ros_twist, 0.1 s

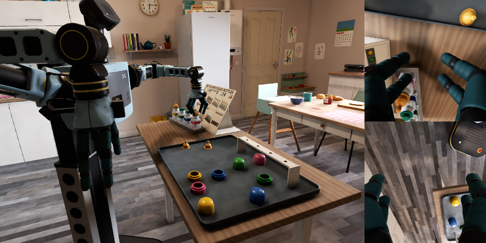R 292 -449 293, 0 -1 -100, -34 94 -1, 112, tips 19 -66 131, 19 66 131, -19 66 131, -19 -66 131. L 370 408 173, 0 1 -100, -79 -61 -1, 43, tips 18 29 131, 19 -29 131, -19 -28 131, -19 28 131. Base. Camera 527 -804 492, -19 94 -29, 98 19 -5

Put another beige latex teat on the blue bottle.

right_twist: {linear: {x: 0.000, y: 0.000, z: 0.000}, angular: {x: 0.00, y: 0.00, z: 0.00}}
right_gripper: {position: 0.112}
right_thumb: {thumb_x: 0.000, thumb_y: 0.000, thumb_z: 0.000}
right_index: {index_x: 0.000, index_y: 0.000, index_z: 0.000}
right_middle: {middle_x: 0.000, middle_y: 0.000, middle_z: 0.000}
right_ring: {ring_x: 0.000, ring_y: 0.000, ring_z: 0.000}
left_twist: {linear: {x: 0.134, y: -0.208, z: -0.114}, angular: {x: -0.03, y: -0.02, z: -0.64}}
left_gripper: {position: 0.043}
left_thumb: {thumb_x: 0.000, thumb_y: 0.000, thumb_z: 0.000}
left_index: {index_x: 0.000, index_y: 0.000, index_z: 0.000}
left_middle: {middle_x: 0.000, middle_y: 0.000, middle_z: 0.000}
left_ring: {ring_x: 0.000, ring_y: 0.000, ring_z: 0.000}
cmd_vel: {linear: {x: 0.000, y: 0.000}, angular: {z: 0.00}}
